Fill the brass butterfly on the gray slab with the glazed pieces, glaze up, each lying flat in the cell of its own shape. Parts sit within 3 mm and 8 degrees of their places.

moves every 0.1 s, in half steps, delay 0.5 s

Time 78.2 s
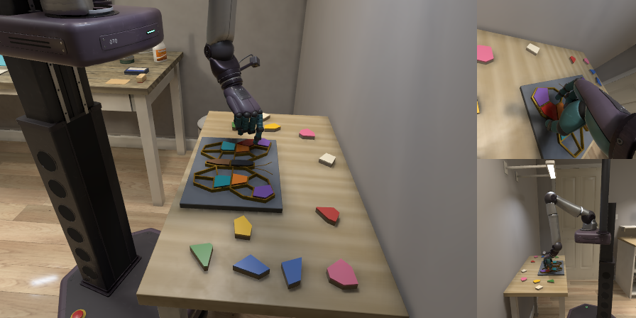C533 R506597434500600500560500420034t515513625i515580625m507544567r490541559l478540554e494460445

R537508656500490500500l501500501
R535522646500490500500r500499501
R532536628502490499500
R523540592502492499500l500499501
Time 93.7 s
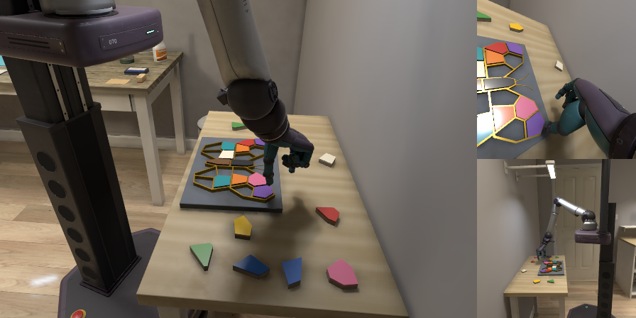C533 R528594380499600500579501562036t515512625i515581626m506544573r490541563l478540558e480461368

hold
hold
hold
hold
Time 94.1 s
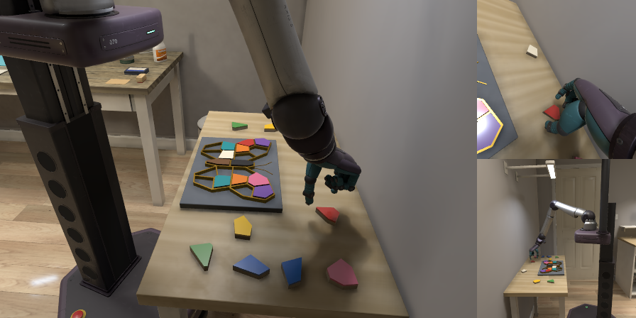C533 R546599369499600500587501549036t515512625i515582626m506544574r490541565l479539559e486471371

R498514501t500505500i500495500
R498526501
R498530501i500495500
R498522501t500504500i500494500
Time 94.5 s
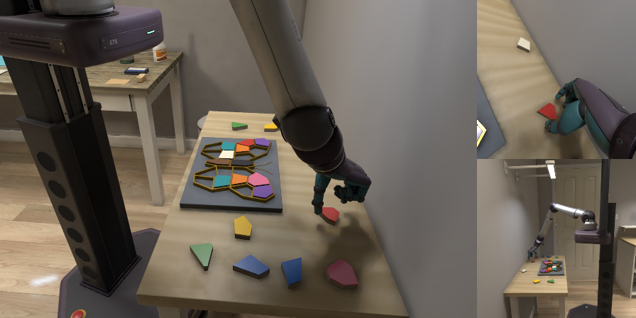C533 R548601368500600500588500547036t515512625i515582626m506544574r490540566l479540559e486473370

R498514501t500504500i500494500
Rt500504500i500494500
Rt500505500i500494500
Rt500505500i500494500
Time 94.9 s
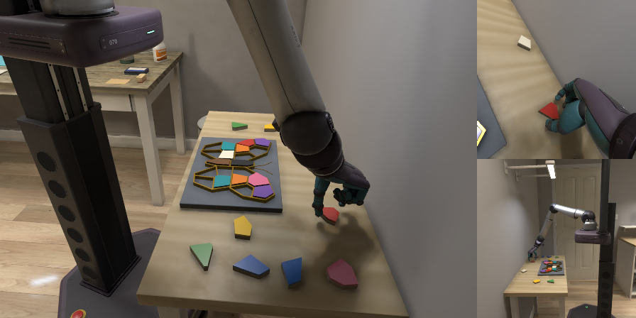C533 R548604368500600500588500547029t515516625i515577626m506544574r490540566l479540559e487475370

R497498500t500505500i500494500
R497496500t500502499i500497499
R497482500t501506498i501493498m500500499r500500499
R494464502t501510498i501490497m500500497r500500497l500500497
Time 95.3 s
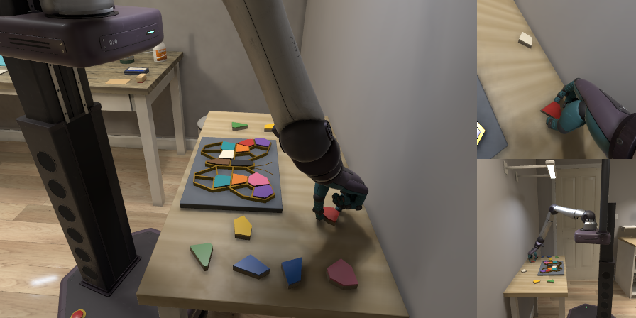C533 R548606368500600500588500547021t515521625i515570626m506544574r490540566l479540559e487477370

R479442508500494500500i501491498
R453430517500488500500m500500497r500500497
R412438529500480500500m500500497r500500497l501501498e457422485
R376454541500474500500m500500497l501501498e443430470
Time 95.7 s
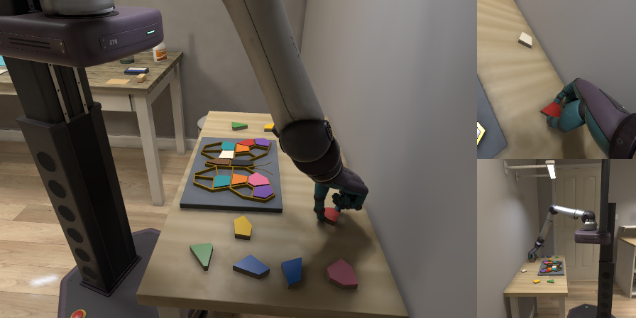C533 R548606368500600500588500547019t515522625i515568626m506544574r490540566l479540559e487477370

R351478550500472500500m500500497r500500497l501501498e435446458
R340494555503470500500m500500497r500500497l500500498e435464456
R346510553503470500500
R362518549501470502500m500500497r500501497l500500498
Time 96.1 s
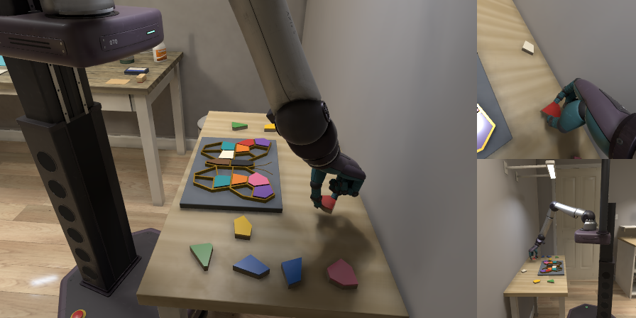C533 R542596370500600500586500551017t515523624i515567625m507544570r490540562l479540556e483466370

R398522537500476500500
R436520524500484500500t500509498m500500497l500501498
R468514514
R485508506501496502500m500501498r499501499
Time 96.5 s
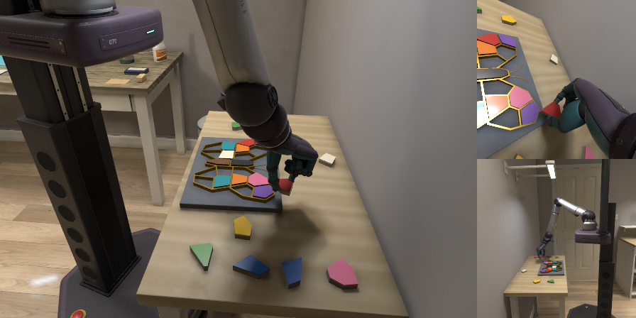C533 R517594378500600500576500564017t515523624i515567625m507544567r490540559l479540553e472458362

hold
hold
Rr500502499
hold
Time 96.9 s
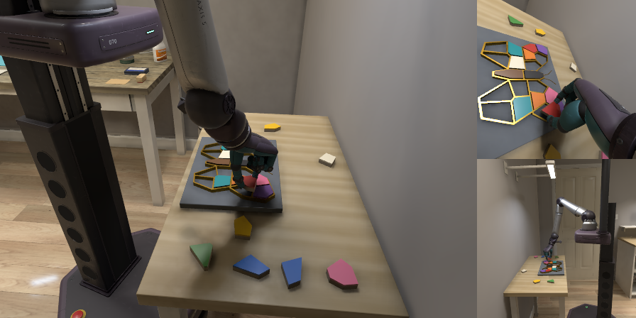C533 R504597382500600500569500572017t515524624i515567626m507544563r490541557l478541551e469460358

R497500500
R497504500
R497510500
R497512500
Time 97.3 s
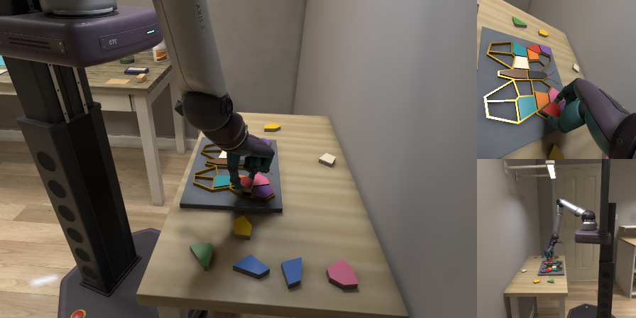C533 R503598383500600500568500573018t515524624i515567626m507545562r490543556l478542551e469460358

R498510501
R498506501
hold
hold
Rt500506499i501493499
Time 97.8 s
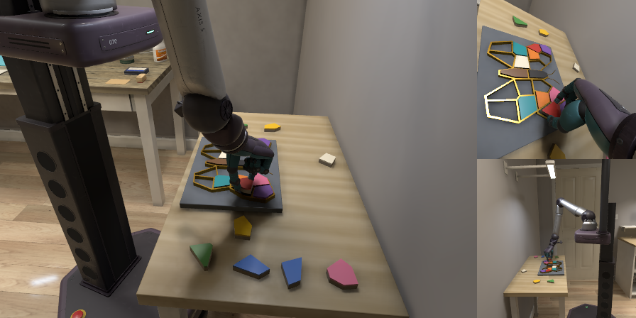C533 R503599382500600500568500573018t515524624i515567626m507545562r490543556l478542551e469461358

R498498501t500502500i500498500
Rt500499500i500501500
R498496501t500497500i500503500
R498490501t500495500i500505500
R498480497500502500500t500488500i500514500m500499505r500498504l500500503
R495470484500512500500t500492500i500511500m500499506l500499503
R496466464500526500500m500501507r500498507l501498506e463470487
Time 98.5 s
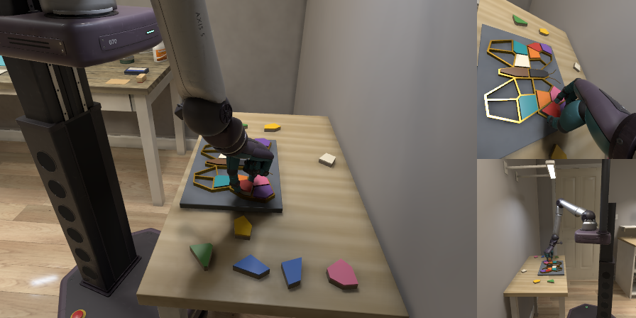C533 R503600382500600500568500573019t515522625i515567626m507545562r490543556l478542551e469462358

R494474430500542500500m500500506l500499504
R492490404500556500500m499500505r500500504l500500503
R491512390500562500500m499499504r500500502l500500502
R490530395500562500500t500501500r500500502
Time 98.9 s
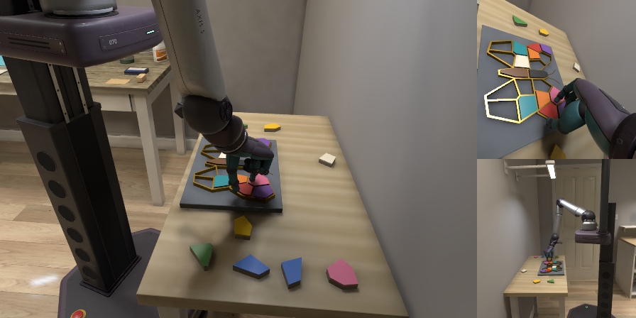C533 R503599382500600500569500573027t515517625i515574626m507544563r490543556l478541551e469461358

R494538420499548498500m500500501r500500502
R493536450499532498500l501500501
R497524475499518498500
hold
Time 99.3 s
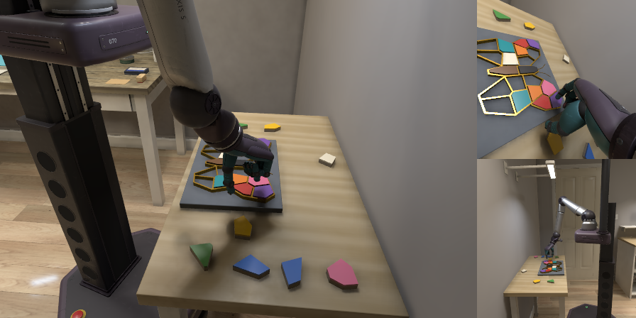C533 R502595371499600500584500554036t515512625i515581626m506544573r490541563l478540557e460458353

Rl500499501
hold
hold
R500512503t500505500i500495500
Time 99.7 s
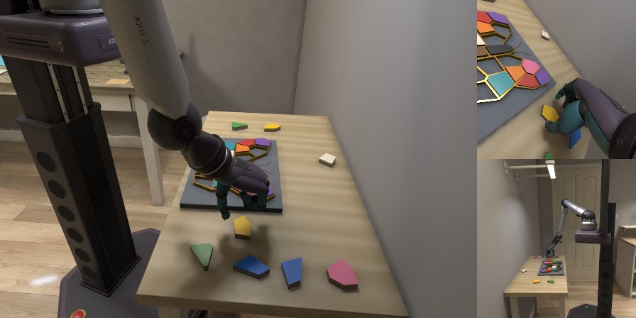C533 R502600359500600501595500532035t515513625i515581626m506544574r490541565l478540558e456463348

R500524503
R500528503i500495500
R498522501t500504500i500494500
R498514501t500504500i500494500
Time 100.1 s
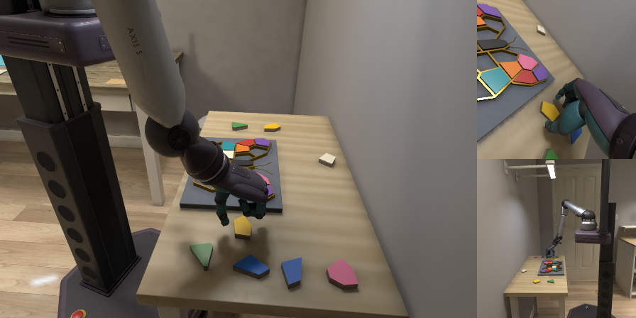C533 R502601357500600500596500528035t515513625i515581626m506544574r490541566l479539560e455464347

Rt500504500i500493500
Rt500504500i500493500
Rt500505500i500493500
Rt500505500i500493500
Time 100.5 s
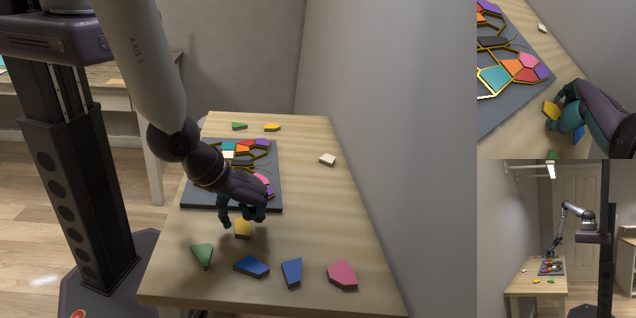C533 R502604358500600500596500528028t515517625i515577626m506544574r490541566l479539560e456467346

R498496501t500502500i500496499
R498482501t501506499i501492498m500500499r500500499l500501499
R498464504500502500500t501508498i501491497m500500497r500500497l501500497e488468507
R501442519500516500500t501511497i501489497e483448515
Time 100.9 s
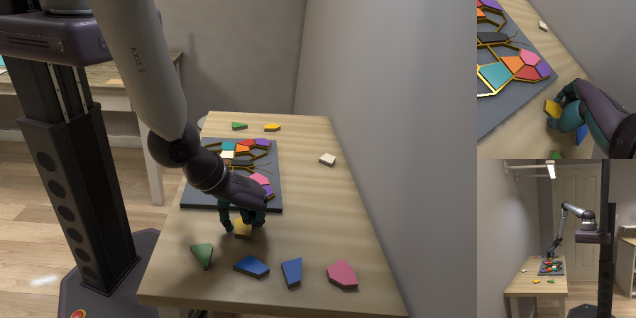C533 R502606358500600500596500528019t515522625i515568626m506544574r490541566l479539560e456469346

R501430539500532500500m500500497r500500497l501501497e502432533
R500442562500546500500m500500497r500500497l501500497e554432564
R501460576501554502500m500500497e605446596
R503478585498558501500t500511498m500500497r500500497l500500498e632464619
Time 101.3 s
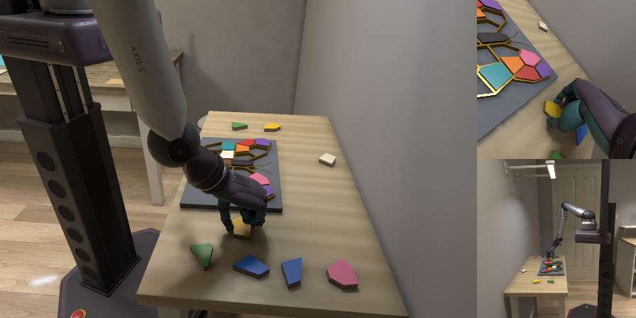C533 R502605358500600500596500528018t515522625i515566626m506544574r490541565l478539559e455467346

R504486594498566501500m500500497l500500498e636482631
R504492606497574500500m500500497r500501497l500500498
R502498618498580501500
R500500629498584501500m500500497r500501498l500501499
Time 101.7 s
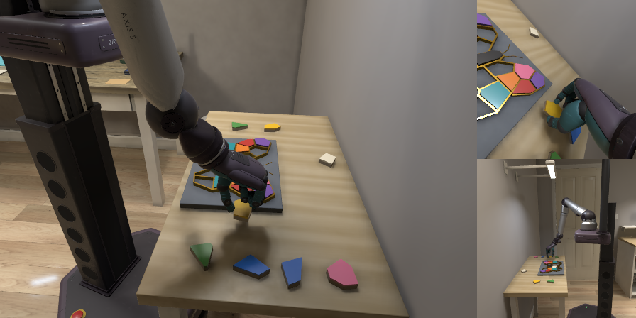C533 R502596363500600501599499515017t515523624i515565626m506544570r490541562l479540556e456459350

R501502633498586501500
R499504637498588501500
R498512630498588501500m500501499r499501499l500501499
R499520620500584503500
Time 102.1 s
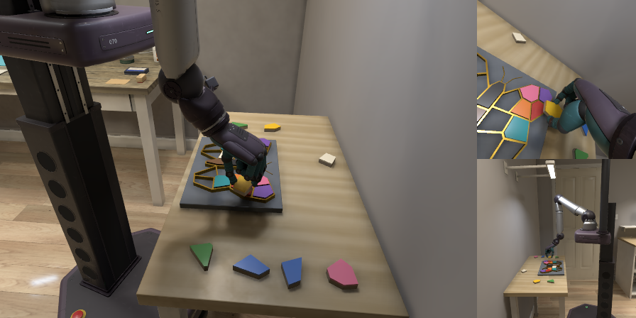C533 R503593378501600501598500479017t515523624i515565626m506544566r490541559l479539553e477454370

R499524593500568503500
R498522561501548502500
R496516532500528500500
hold
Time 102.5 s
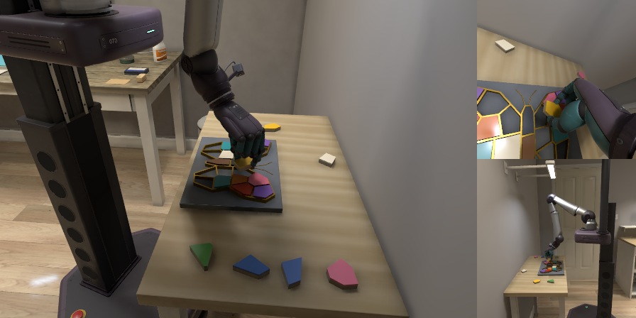C533 R504593398501600501577500437017t515523624i515565626m506544563r490541557l479540552e493457395

hold
hold
hold
hold
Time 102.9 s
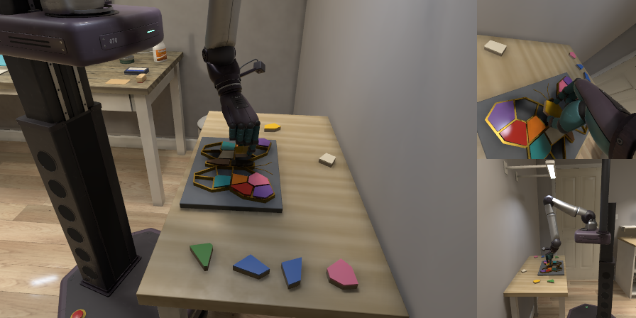C533 R504597415500600500544500410018t515523624i515565626m506545563r490542556l478541551e499463412

R499502498
R500506497
R500510497500502500500
R500512497
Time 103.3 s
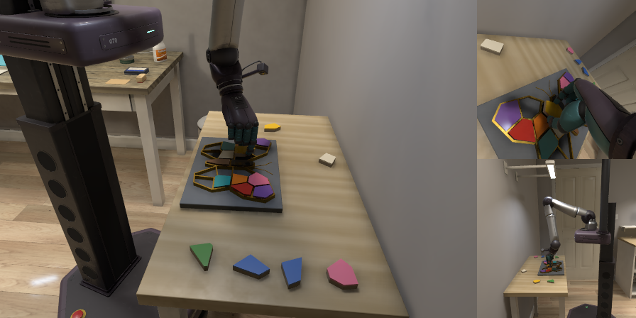C533 R504598417500600500541500409018t515523624i515565626m506545563r490542556l478541551e499464413

R499510498
hold
hold
hold
hold
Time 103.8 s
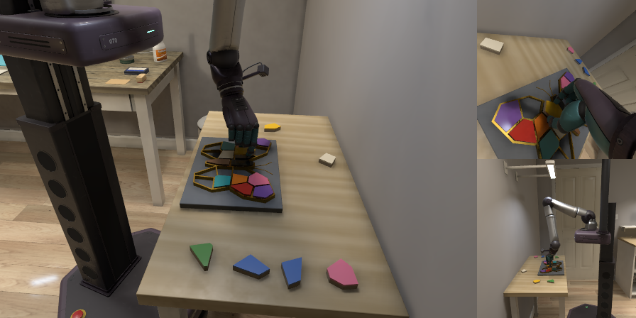C533 R504599416500600500541500409018t515523624i515565626m506545563r490542556l478541551e500465412

R497498500t501509499i502491498r500501499l500501500
Rt500504499i500496499
R497496500t500499500i500501500r500499500l500499500
R497494500t500497500i500503500r500499500l500499500
R497488500t500495500i500505500
R502480499500498500500t500487500i500516500m500499504r500499502l500500502
